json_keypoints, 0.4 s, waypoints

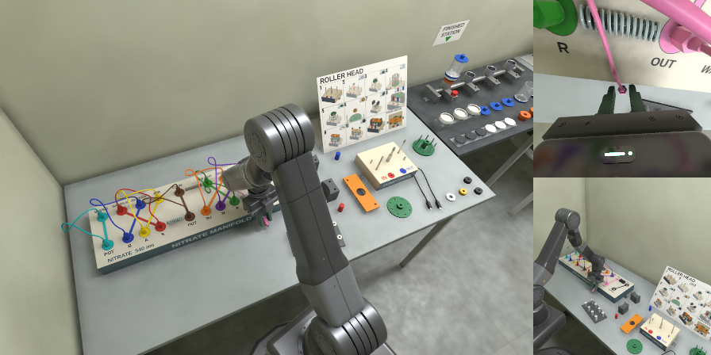R 471 -106 41, -28 -1 -96, 2 -100 0, 24. Base. Camera 58 265 1009, 45 -40 -80, -61 -79 5
{"arm": {"points": [504.1, -104.4, 156.0, 470.5, -83.5, 40.6, 471.5, -127.7, 40.8]}, "base": [0.0, 0.0, 0.000]}

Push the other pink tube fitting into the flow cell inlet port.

{"arm": {"points": [504.4, -105.6, 155.7, 471.3, -96.6, 40.2, 471.7, -116.9, 40.3]}, "base": [-0.2, 0.4, 0.000]}
